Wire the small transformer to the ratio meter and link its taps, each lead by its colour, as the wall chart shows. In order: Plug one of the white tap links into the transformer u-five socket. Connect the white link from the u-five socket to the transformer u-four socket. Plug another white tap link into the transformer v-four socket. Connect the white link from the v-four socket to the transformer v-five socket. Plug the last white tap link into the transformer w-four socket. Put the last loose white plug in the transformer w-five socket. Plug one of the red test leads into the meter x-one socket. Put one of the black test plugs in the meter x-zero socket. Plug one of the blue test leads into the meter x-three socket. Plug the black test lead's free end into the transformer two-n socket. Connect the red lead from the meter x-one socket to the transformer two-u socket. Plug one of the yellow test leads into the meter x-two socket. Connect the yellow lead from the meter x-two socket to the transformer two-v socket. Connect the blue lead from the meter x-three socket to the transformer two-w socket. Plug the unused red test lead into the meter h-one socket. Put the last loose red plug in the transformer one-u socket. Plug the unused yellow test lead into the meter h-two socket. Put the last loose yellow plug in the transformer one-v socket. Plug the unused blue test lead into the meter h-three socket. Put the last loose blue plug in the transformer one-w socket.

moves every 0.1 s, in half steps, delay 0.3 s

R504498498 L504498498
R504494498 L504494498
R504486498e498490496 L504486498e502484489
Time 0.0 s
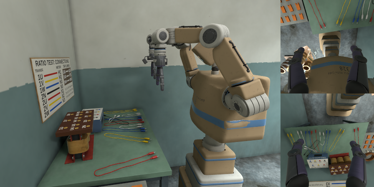C513 R522531517500600500504500400126t500426646i500574647e575475533 L525535448500600500496500600126t500575646i500426647e577481417

R503474499e497476501 L504474498e504468483
R503462499e494464501 L504462498e504456483
R504452498e498460489 L501452498e505454489
R502442497e500458478 L501444498e508454496
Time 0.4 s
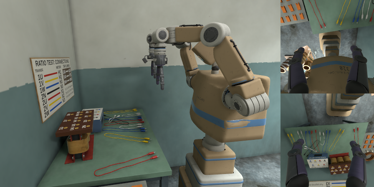C513 R522530517500600500504500400126t500426646i500574647e576474532 L525534448500600500496500600126t500575646i500426647e578479417

R501444498e499458484 L502446497e505454496
R501450498e498456496 L504448498e502454497
R503450499e498456499 L503450499e501454496
R503452499e498458499 L501452498e501456496
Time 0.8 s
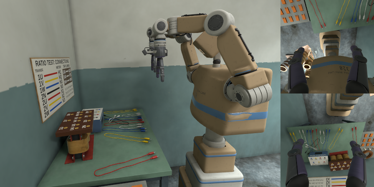C513 R522519517500600500504500400126t500426646i500574647e576465530 L525523448500600500496500600126t500575646i500426647e579470415

R501452498e497458498 L501454498e499456494
R501450498e497458498 L501452498e499456497
R501452498e498458499 L504452498e499456497
R503450499e498456499 L504452498e499454497
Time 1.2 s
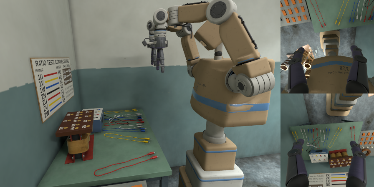C513 R522509517499600499504499400126t500426646i500574647e576455530 L525513447500600500496500600126t500575646i500426647e580459414

R503450499e498456499 L503452499e499454497
R503450499e497456498 L503452499e499456497
R501452498e497458498 L501454498e499456497
R502450497e497456498 L502452497e499456497
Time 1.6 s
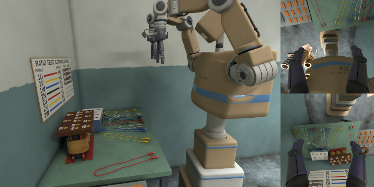C513 R522499517499600499504499400126t500426646i500574647e576446530 L525503447500600500496500600126t500575646i500426647e581449413

R502454497e495458497 L502456497e498456496
R503462499e493458503 L504464498e497456493
R503474499e494468505 L503474499e496466495
R503486499e495486504 L503484499e498484496
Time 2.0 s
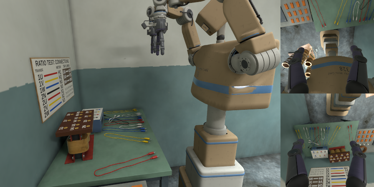C513 R522489517499600499504499400126t500426646i500574647e576436530 L525493447500600500496500600126t500575646i500426647e581439413

hold
hold
hold
hold
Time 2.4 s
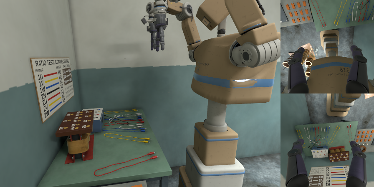C513 R522485517500600500504500400126t500426646i500574647e576429531 L525489448500600500496500600126t500575646i500426647e581431411

hold
B501499504
B502497513
B504494525
B506491537
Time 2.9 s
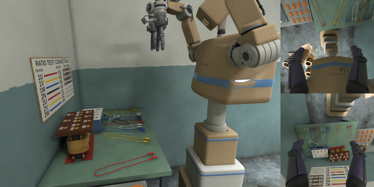C513 R522485516500600500505500400126t500426646i500574647e575429531 L525489447500600500496500600126t500575646i500426647e581431411

R501498498 B508489547
B510487557
B512485565
B513483572
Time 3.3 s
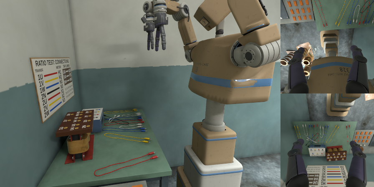C513 R516485512500600500513500401126t500426646i500574647e570429530 L524489443500600500488500599126t500575646i500426647e583431412

B514482577
B514482579
B514482578
B515482580
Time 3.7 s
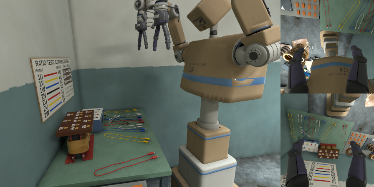C513 R500485496500600500535500406126t500426646i500574647e547429526 L524489431500600500465500594126t500575646i500426647e590431414

B514483577
R503498499 B513484570
B511485563
B510487555
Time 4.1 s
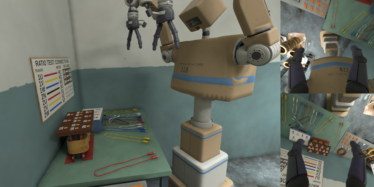C513 R490485480500600500553500415126t500426646i500574647e533429519 L527489421500600500447500585126t500575646i500426647e594431417

B508490545
B506492535
B504494524
B502497511
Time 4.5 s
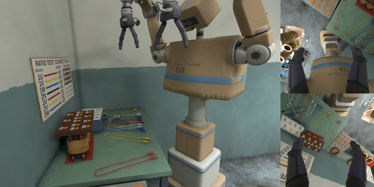C513 R484485464500600500567500426126t500426646i500574647e518429510 L531489413500600500433500574126t500575646i500426647e598431421

hold
hold
hold
hold
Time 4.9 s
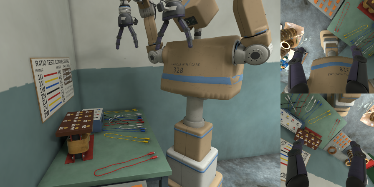C513 R483485458500600500572500430126t500426646i500574647e513429505 L532489410500600500429500570126t500575646i500426647e599431422

hold
R502500501500498500500
R496502502500490500500
R483506503501480503500
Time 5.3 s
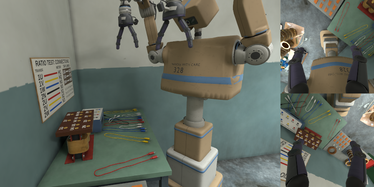C513 R483485458500600500571500430126t500426646i500574647e513429505 L533489410500600500429500570126t500575646i500426647e599431422

R471514504499468504500e471508500
R462520503499456504500e458512501
R452526503499446504500e454514503
R441532505500438507500e448518505
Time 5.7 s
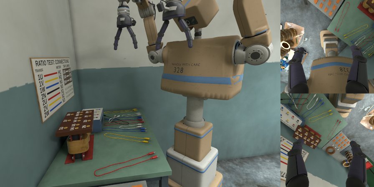C513 R480486459499600500579501438126t500426646i500574647e512429506 L533489410500600500429500570126t500575646i500426647e599431422

R431538506500428510500e441524508
R426544505499420512500e436526509
R423548506501416513500e434534515
R418554509501414516500e433538517
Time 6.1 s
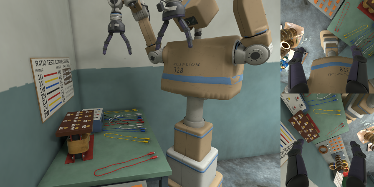C513 R468493459496600499597504476126t500426646i500574647e502432507 L532489410500600500429500570126t500575646i500426647e599431422

R414558512505412518500e433544520
R416560513505414521500e436546522
R418560517507416522500e439550526
R419562522509418523500e442554528
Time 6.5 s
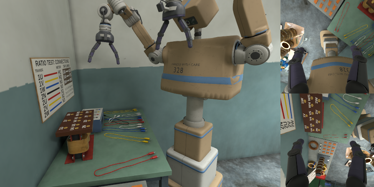C513 R450505460489599495592512537126t500426646i500574647e488439511 L532489410500600500429500570126t500575646i500426647e599431422

R424558526511424522500e449552528
R429556529513430523500e455552527
R435552531516436523500e462550527
R443546534515444520500e467546526
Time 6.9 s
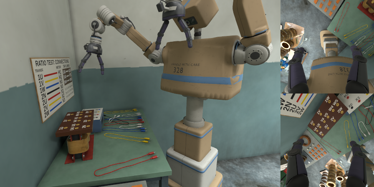C513 R432518464479597491552518583126t500426646i500574647e475449516 L532489410500600500429500570126t500575646i500426647e599431422

R451538532516452519500e474540523
R462532530515462517500e481534521
R472524527513472513500e486528517
R481516521509478508500e489522512
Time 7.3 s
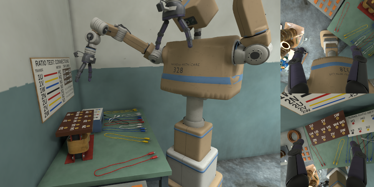C513 R416531472469595491503511599126t500426646i500574647e466461524 L532489410500600500429500570126t500575646i500426647e599431422

R489508512505486506500
R497502505
hold
hold
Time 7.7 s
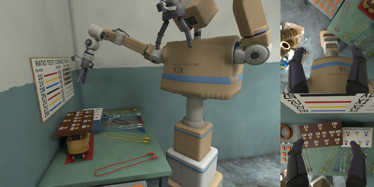C513 R411535476464593492487504599126t500426646i500574647e464465527 L532489410500600500429500570126t500575646i500426647e599431422

hold
hold
R504496501
R507494500
R507492500
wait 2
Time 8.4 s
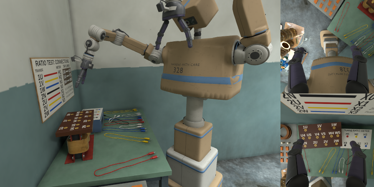C513 R411535476463593492486503599126t500426646i500574647e464466527 L532489410500600500429500570126t500575646i500426647e599431422

hold
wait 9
R508510503499500497500t500511500i500489500 L508504498
R514526507500498493500t500512500i500488500 L515510496500498500500
R523546513499498487500t500511500i500489500 L523522491500496500500
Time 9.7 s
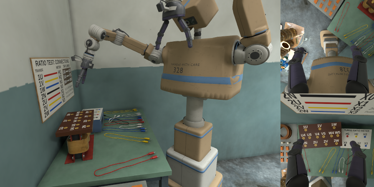C513 R411535476463593492486503599126t500426646i500574647e464465527 L532489410500600500429500570126t500575646i500426647e599431422

R531566519498498482500t500507499i500490499 L531532487500494500500
R540584527498498474500t500506500i500489500 L542546481500492500500e524494465
R548594536500498468500t500505500i500489500 L550556476500490500500e526498448
R554594542503498468500t500506500i500488500 L558568472500488500500e529504430
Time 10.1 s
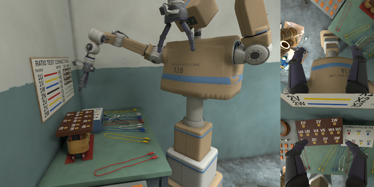C513 R414543478470595491485505599106t500438646i500561647e463468529 L535493409500600500427500569126t500575646i500426647e601430421

R559590545504500469500t500507500i500489496 L565576469500486500500e530514414
R565586547505500467500t500508500i500489491 L573584468500484500500e530528397
R568582549505500467500t500508500i500487485 L578588464498484499500e527544387
R571580556505502467500t500508497i500489488e493554517 L580594461498484499500e528552393
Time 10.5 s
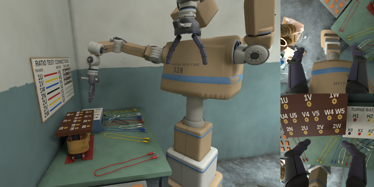C513 R424563486491599492485507599084t500446646i500547647e460477534 L546506403500600501422500563126t500575646i500426647e608430410

R571576556506502470500t500508494i500490493 L580596461498484499500
R572574557506502470500t500508490i500490497 L581598463498484499500
R574572558506500470500t500512487i500494499e498548511 L581598463500482500500
R576570559505502472500t500510490i500494500e501550513 L579596462500482500500e535566432
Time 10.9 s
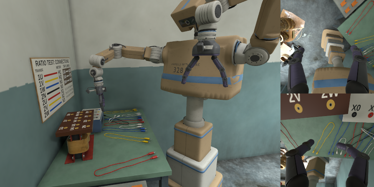C513 R439581497515599496488505599057t500457645i500531632e458487538 L561526395500600501415500553126t500575646i500426647e615438387

R580566560505502472500t500508494i500496500e503550517 L578592464500484500500e534580429
R580560560504502473500t500505498e506548516 L571584467498486499500e537584436
R581558563505502475500t500505500 L568578469498486499500e540588445
R580554564504502476500t500505500 L563572473498488499500
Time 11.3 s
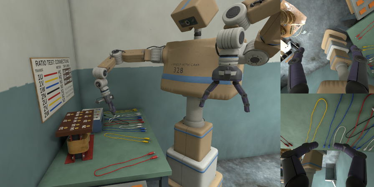C513 R455598509536593501489503599036t500470631i500523631e458498542 L578548387500600501409500541126t500575646i500426647e624450372

R578550563504502476500t500505499i500498499 L556562475497490501500
R573544560505502479500t500505498i500494497e513542513 L545552480497492501500e535554481
R564536551504502483500t500499500i500499500 L533538484500492500500e529550486
R552526541503502488500t500501500i500496499 L522526489500494500500e520536492
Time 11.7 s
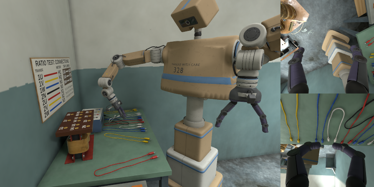C513 R472610523553585503491502600028t500476630i500520631e460506546 L591565381500600501405500532126t500575646i500426647e633468360

R538518529501500491500t500500501i500503501 L516516494
R525510520501500496500i500503501
R512504511 L504500501
R507500505 L503498499
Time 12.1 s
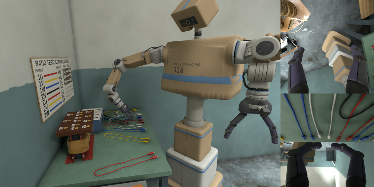C513 R485617533562578505492500600022t500478629i500517629e462514548 L597572378500600501404500528126t500575646i500426647e640478357

R503500502500500500500
R503498499
L502498501
hold
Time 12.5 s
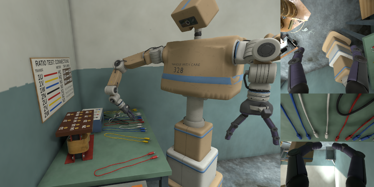C513 R487619535563577505492500600025t500479630i500520630e463515549 L598573377500600500404500528126t500575646i500426647e641479357

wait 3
R500498500
R499498502 L504496501
hold
hold
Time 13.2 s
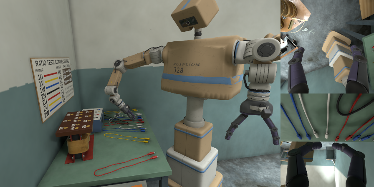C513 R487619535564577505492500600025t500479630i500520630e463515549 L598573377500600500404500528126t500575646i500426647e641479357

hold
R503508499
R503520499498502499500
R503534499
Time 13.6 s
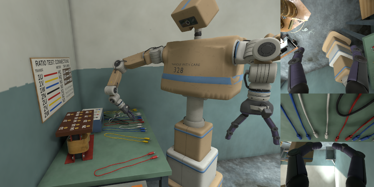C513 R487619535564577505492500600025t500479630i500520630e463515549 L598573377500600500404500528126t500575646i500426647e641479357

R504542501
R507540500500500500500
R510530500
R516518501
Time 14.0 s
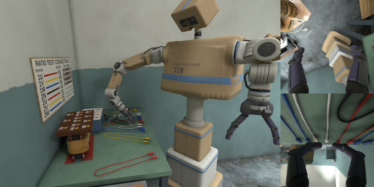C513 R487625535564576504493500600025t500479630i500520630e463519546 L598573377500600500404500528126t500575646i500426647e641479357

R525508503
R529502503
R531500504
R528498502
